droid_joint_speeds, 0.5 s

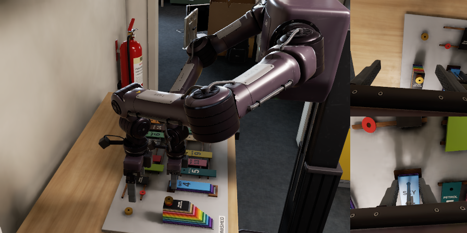R joints 58 -2 -105 64 -63 -23 153, 380 59 781, 0 0 -100, 2 -100 0, 39. L joints 76 53 -96 95 -74 -10 133, 466 266 934, 0 0 -100, 2 -100 0, 110. Torso joints 850. Base. Camera 262 1047 1632, 11 -86 -50, -99 -14 3

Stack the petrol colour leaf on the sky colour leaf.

[0.00, 0.01, 0.00, 0.01, 0.00, 0.00, 0.00, 0.51, 0.00, 0.00, 0.00, 0.00, 0.00, 0.00, 0.00, 0.00, 0.000, 0.000, 0.000, 0.000]
